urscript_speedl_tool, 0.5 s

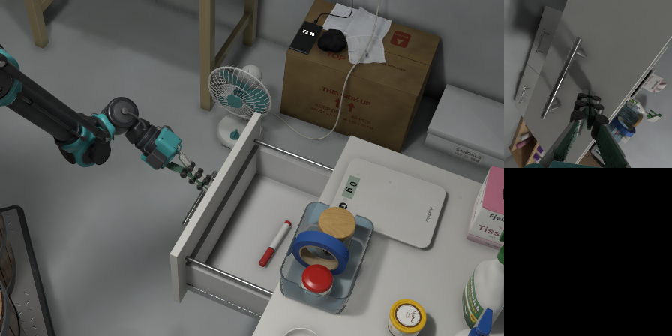R -35 1526 1075, 79 50 -36, 56 -83 6, 0. Camera 1659, 4 80 59, 100 -4 0

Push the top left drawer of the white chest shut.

speedl(in_tool([-0.032, 0.112, 0.203, 0.00, 0.00, 0.00]), a=5)
rq_move(255)
